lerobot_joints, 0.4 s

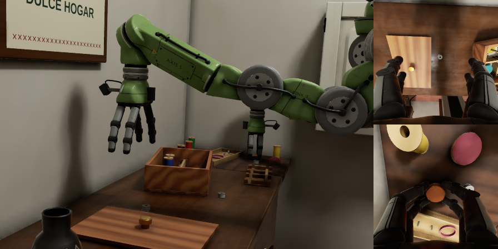R joints 40 4 71 28 134 128 -8, 459 -514 18, 0 -1 -100, -21 98 -1, 22, tips 18 -19 147, 18 19 147, -18 19 147, -18 -20 147. L joints 5 36 55 25 113 156 -162, 638 244 171, 0 0 -100, 0 -100 0, 126, tips 18 74 147, 18 -74 147, -18 -74 147, -18 74 147. Torso joints 837. Base. Camera 213 1164 359, 30 -94 -14, -95 -31 5
{"right_j1.pos": 39.9, "right_j2.pos": 4.0, "right_j3.pos": 70.6, "right_j4.pos": 27.9, "right_j5.pos": 134.4, "right_j6.pos": 127.5, "right_j7.pos": -7.5, "right_grip.pos": 18, "right_thumb_x.pos": 18.3, "right_thumb_y.pos": -19.1, "right_thumb_z.pos": 146.8, "right_index_x.pos": 18.4, "right_index_y.pos": 19.3, "right_index_z.pos": 146.7, "right_middle_x.pos": -18.4, "right_middle_y.pos": 19.5, "right_middle_z.pos": 146.8, "right_ring_x.pos": -18.4, "right_ring_y.pos": -20.1, "right_ring_z.pos": 147.0, "left_j1.pos": 4.9, "left_j2.pos": 36.0, "left_j3.pos": 55.4, "left_j4.pos": 24.6, "left_j5.pos": 112.9, "left_j6.pos": 156.2, "left_j7.pos": -162.0, "left_grip.pos": 100, "left_thumb_x.pos": 18.4, "left_thumb_y.pos": 74.0, "left_thumb_z.pos": 146.6, "left_index_x.pos": 18.4, "left_index_y.pos": -74.1, "left_index_z.pos": 146.5, "left_middle_x.pos": -18.4, "left_middle_y.pos": -74.1, "left_middle_z.pos": 146.5, "left_ring_x.pos": -18.4, "left_ring_y.pos": 74.1, "left_ring_z.pos": 146.5, "t1.pos": 837.3, "forward.pos": 0.0, "left.pos": 0.0, "turn_left.pos": 0.0}

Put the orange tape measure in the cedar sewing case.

{"right_j1.pos": 39.6, "right_j2.pos": 3.8, "right_j3.pos": 73.0, "right_j4.pos": 27.1, "right_j5.pos": 132.7, "right_j6.pos": 130.1, "right_j7.pos": -8.9, "right_grip.pos": 2, "right_thumb_x.pos": 18.3, "right_thumb_y.pos": -13.1, "right_thumb_z.pos": 144.7, "right_index_x.pos": 18.4, "right_index_y.pos": 11.3, "right_index_z.pos": 143.6, "right_middle_x.pos": -18.4, "right_middle_y.pos": 9.5, "right_middle_z.pos": 143.7, "right_ring_x.pos": -18.4, "right_ring_y.pos": -12.1, "right_ring_z.pos": 143.9, "left_j1.pos": 4.9, "left_j2.pos": 35.9, "left_j3.pos": 55.5, "left_j4.pos": 24.6, "left_j5.pos": 112.9, "left_j6.pos": 156.2, "left_j7.pos": -162.0, "left_grip.pos": 100, "left_thumb_x.pos": 18.4, "left_thumb_y.pos": 74.0, "left_thumb_z.pos": 146.6, "left_index_x.pos": 18.4, "left_index_y.pos": -74.1, "left_index_z.pos": 146.5, "left_middle_x.pos": -18.4, "left_middle_y.pos": -74.1, "left_middle_z.pos": 146.5, "left_ring_x.pos": -18.4, "left_ring_y.pos": 74.1, "left_ring_z.pos": 146.5, "t1.pos": 837.3, "forward.pos": 0.0, "left.pos": 0.1, "turn_left.pos": 0.0}
